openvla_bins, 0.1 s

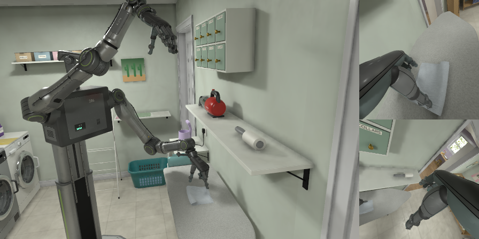R -75 -296 1035, 4 97 26, 81 12 -57, 114, tips 18 -13 147, 25 124 148, 5 125 149, -15 125 145, -33 123 122. L 115 386 1462, -3 99 16, -74 -13 66, 79, tips 17 10 148, 18 -122 148, 8 -52 88, -12 -48 79, -25 -46 71. Camera 1710, -5 -97 -26

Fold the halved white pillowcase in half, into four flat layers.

128 128 128 128 128 128 255 128 128 128 128 128 128 128 128 128 128 128 128 128 128 128 126 129 125 131 142 129 178 128 128 128 128 128 128 128 128 128 128 128 128 128 128 128
